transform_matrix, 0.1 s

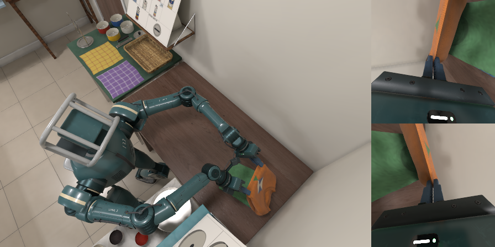R 690 53 184, 81 -2 -59, 58 -14 80, 5. L 722 197 181, 78 -21 -59, -58 13 -81, 5. Base. Camera 542 -180 1143, -20 44 -88, 94 33 -5
right matrix: 0.093 0.579 0.810 0.690 0.990 -0.137 -0.016 0.053 0.102 0.804 -0.586 0.184; gripper: 0.005
left matrix: -0.249 -0.577 0.778 0.722 -0.968 0.128 -0.215 0.197 0.024 -0.807 -0.590 0.181; gripper: 0.005
base: 0.000 0.000 0.000

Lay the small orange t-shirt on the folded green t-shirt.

right matrix: 0.096 0.604 0.791 0.679 0.990 -0.141 -0.013 0.055 0.104 0.785 -0.611 0.175; gripper: 0.000
left matrix: -0.248 -0.602 0.759 0.711 -0.968 0.132 -0.212 0.199 0.027 -0.788 -0.615 0.171; gripper: 0.000
